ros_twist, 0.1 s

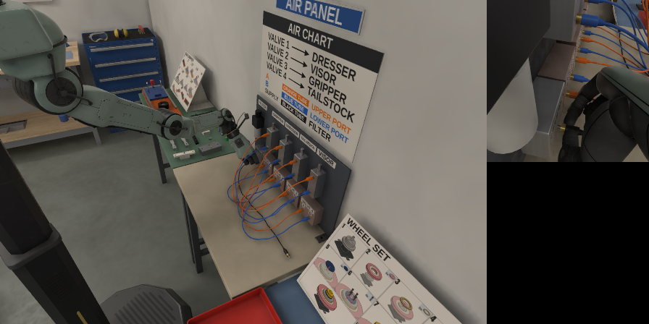R 779 -98 42, 45 -17 -88, -50 -86 -9, 0, tips 18 43 128, 25 67 131, 8 54 76, -13 52 68. Base. Camera -123 -789 889, 61 52 -60, 65 -76 1

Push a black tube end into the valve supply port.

twist: {linear: {x: 0.012, y: -0.005, z: 0.003}, angular: {x: 0.00, y: 0.00, z: 0.00}}
gripper: {position: 0.000}
thumb: {thumb_x: 0.000, thumb_y: 0.000, thumb_z: 0.000}
index: {index_x: 0.000, index_y: 0.000, index_z: 0.000}
middle: {middle_x: 0.000, middle_y: 0.000, middle_z: 0.000}
ring: {ring_x: 0.000, ring_y: 0.000, ring_z: 0.000}
cmd_vel: {linear: {x: 0.000, y: 0.000}, angular: {z: 0.00}}
